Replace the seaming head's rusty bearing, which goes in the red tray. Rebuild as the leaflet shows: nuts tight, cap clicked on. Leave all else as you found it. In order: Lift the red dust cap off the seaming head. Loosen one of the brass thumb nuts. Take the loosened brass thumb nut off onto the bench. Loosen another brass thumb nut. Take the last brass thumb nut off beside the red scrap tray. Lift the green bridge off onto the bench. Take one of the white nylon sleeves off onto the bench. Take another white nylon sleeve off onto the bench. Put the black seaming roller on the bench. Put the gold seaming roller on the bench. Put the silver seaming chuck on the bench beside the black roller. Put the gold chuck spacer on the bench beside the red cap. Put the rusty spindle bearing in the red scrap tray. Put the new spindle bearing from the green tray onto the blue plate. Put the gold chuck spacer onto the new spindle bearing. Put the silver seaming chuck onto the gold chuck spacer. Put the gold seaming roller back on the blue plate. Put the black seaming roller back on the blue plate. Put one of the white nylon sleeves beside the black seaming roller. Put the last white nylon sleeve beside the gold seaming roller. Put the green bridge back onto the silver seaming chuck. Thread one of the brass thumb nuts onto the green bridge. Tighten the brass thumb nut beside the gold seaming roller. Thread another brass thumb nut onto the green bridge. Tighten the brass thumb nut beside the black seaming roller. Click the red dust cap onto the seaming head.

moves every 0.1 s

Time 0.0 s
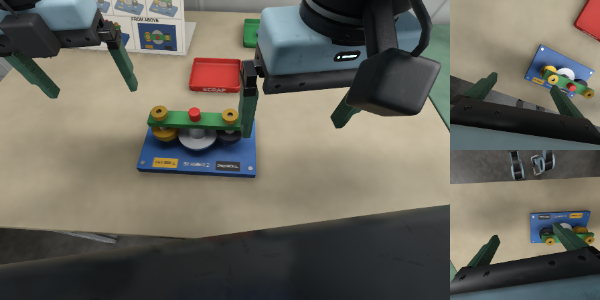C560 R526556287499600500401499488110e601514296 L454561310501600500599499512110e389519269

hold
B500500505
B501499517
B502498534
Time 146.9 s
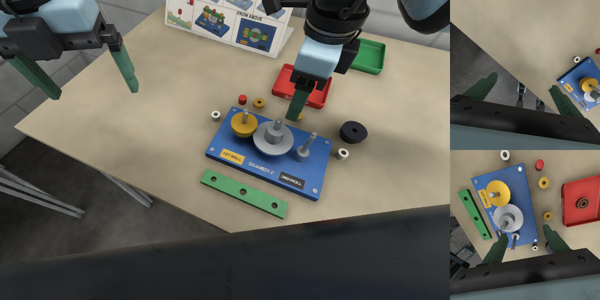C560 R541575315500600500543500590072e614527293 L454562310501600500599499512110e389520269

R550522503e539516473
R549524502e535515472
R548525502
R547525502
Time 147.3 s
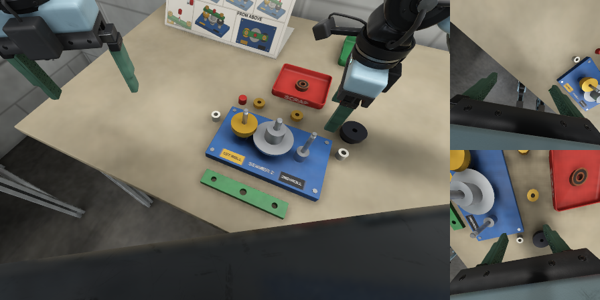C560 R562585316500600500543500590072e630534280 L454562310501600500599499512110e389520269

R544526502
R536522502
R526518501
R514511501
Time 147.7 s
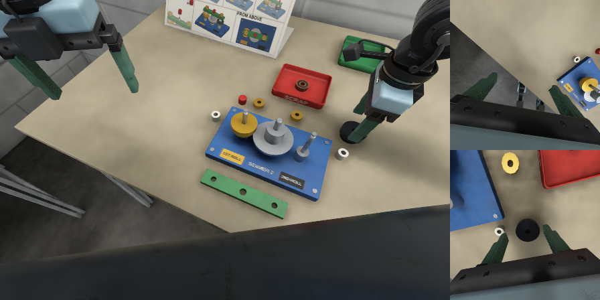C560 R578595317500600500543500590072e638539269 L454562310501600500599499512110e388520269

hold
hold
hold
R500508500
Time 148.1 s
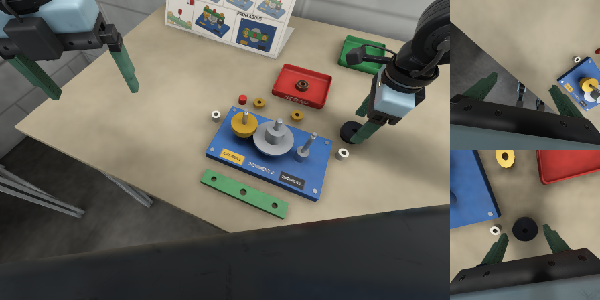C560 R579596317500600501543500590072e639539269 L454562310501600500599499512110e389520269

R500517500
R500517500
R500512500
R500507500
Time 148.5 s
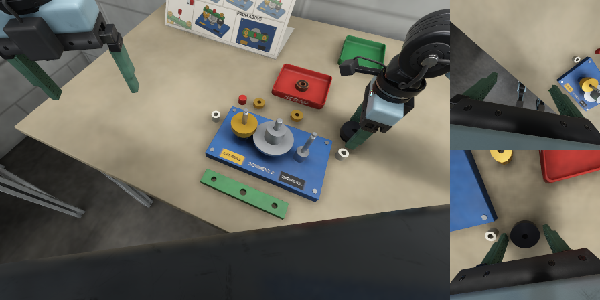C560 R579602317500600500543500590072e639542269 L454562310501600500599499512110e389520269

hold
hold
R500499500499499500471
R500500500
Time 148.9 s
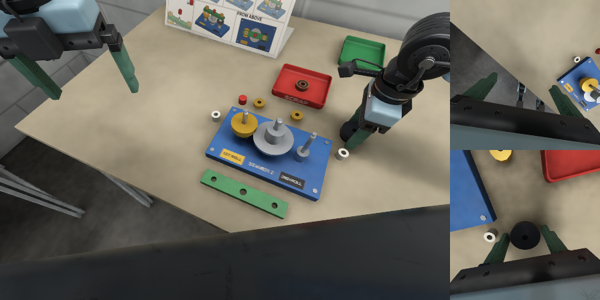C560 R579602317500600500542500591060e639542269 L454562310501600500599499512110e389520269

R500501500500500500500
hold
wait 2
R500497500
R499490499
